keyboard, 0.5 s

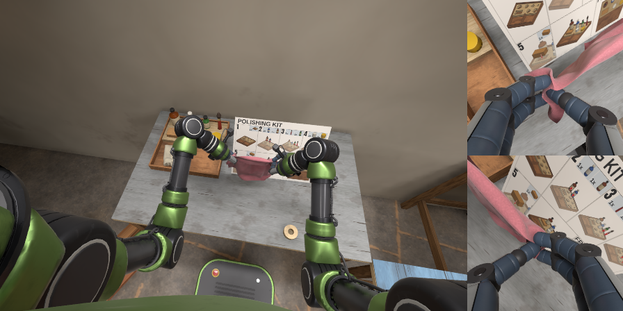R 168 710 411, -14 81 58, 71 -32 63, 0, tips 0 -15 143, 12 -4 143, -12 -5 144. L -15 710 435, 33 89 31, 71 -1 -71, 0, tips 0 10 144, 12 -2 145, -12 -1 146. Base. Camera 977, 0 85 53, 100 0 0

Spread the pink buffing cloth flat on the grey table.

R> d5 f8 w26 k3 e1 j5 L> d4 f9 w27 e2 j1
